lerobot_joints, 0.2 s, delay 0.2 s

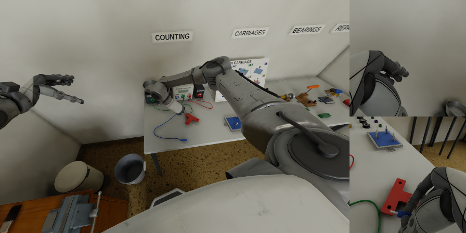R joints 76 35 -98 63 -95 99 23, 608 -266 64, 24 -32 -92, -87 -49 -5, 0, tips 18 40 122, 19 61 123, 7 49 68, -11 46 60. L joints 29 55 -2 120 -125 61 -111, 617 199 388, 36 -69 -63, -93 -27 -24, 104, tips 9 10 133, 25 -112 135, 7 -113 135, -11 -113 131. Torso joints 784. Base. Camera 127 -27 676, 58 -23 -78, -37 -93 0
{"right_j1.pos": 75.8, "right_j2.pos": 35.4, "right_j3.pos": -98.0, "right_j4.pos": 63.2, "right_j5.pos": -94.6, "right_j6.pos": 99.4, "right_j7.pos": 22.8, "right_grip.pos": 0, "right_thumb_x.pos": 17.9, "right_thumb_y.pos": 39.8, "right_thumb_z.pos": 121.7, "right_index_x.pos": 19.5, "right_index_y.pos": 60.9, "right_index_z.pos": 123.0, "right_middle_x.pos": 7.2, "right_middle_y.pos": 48.7, "right_middle_z.pos": 67.5, "right_ring_x.pos": -10.9, "right_ring_y.pos": 46.1, "right_ring_z.pos": 60.4, "left_j1.pos": 28.6, "left_j2.pos": 54.6, "left_j3.pos": -2.4, "left_j4.pos": 120.3, "left_j5.pos": -125.0, "left_j6.pos": 61.1, "left_j7.pos": -111.0, "left_grip.pos": 100, "left_thumb_x.pos": 8.8, "left_thumb_y.pos": 9.9, "left_thumb_z.pos": 133.1, "left_index_x.pos": 24.9, "left_index_y.pos": -112.5, "left_index_z.pos": 134.8, "left_middle_x.pos": 6.5, "left_middle_y.pos": -112.5, "left_middle_z.pos": 135.3, "left_ring_x.pos": -11.4, "left_ring_y.pos": -113.2, "left_ring_z.pos": 131.3, "t1.pos": 783.6, "forward.pos": 0.0, "left.pos": 0.0, "turn_left.pos": 0.0}

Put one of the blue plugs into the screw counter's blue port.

{"right_j1.pos": 77.6, "right_j2.pos": 35.5, "right_j3.pos": -100.7, "right_j4.pos": 62.4, "right_j5.pos": -102.6, "right_j6.pos": 92.2, "right_j7.pos": 7.9, "right_grip.pos": 1, "right_thumb_x.pos": 18.9, "right_thumb_y.pos": 52.4, "right_thumb_z.pos": 116.8, "right_index_x.pos": 21.3, "right_index_y.pos": 49.9, "right_index_z.pos": 117.6, "right_middle_x.pos": 7.2, "right_middle_y.pos": 48.0, "right_middle_z.pos": 68.2, "right_ring_x.pos": -10.9, "right_ring_y.pos": 45.5, "right_ring_z.pos": 60.6, "left_j1.pos": 28.6, "left_j2.pos": 54.6, "left_j3.pos": -2.4, "left_j4.pos": 120.3, "left_j5.pos": -125.0, "left_j6.pos": 61.0, "left_j7.pos": -111.1, "left_grip.pos": 100, "left_thumb_x.pos": 8.8, "left_thumb_y.pos": 9.9, "left_thumb_z.pos": 133.1, "left_index_x.pos": 24.9, "left_index_y.pos": -112.5, "left_index_z.pos": 134.8, "left_middle_x.pos": 6.5, "left_middle_y.pos": -112.5, "left_middle_z.pos": 135.3, "left_ring_x.pos": -11.4, "left_ring_y.pos": -113.2, "left_ring_z.pos": 131.3, "t1.pos": 783.6, "forward.pos": 0.0, "left.pos": 0.0, "turn_left.pos": 0.0}
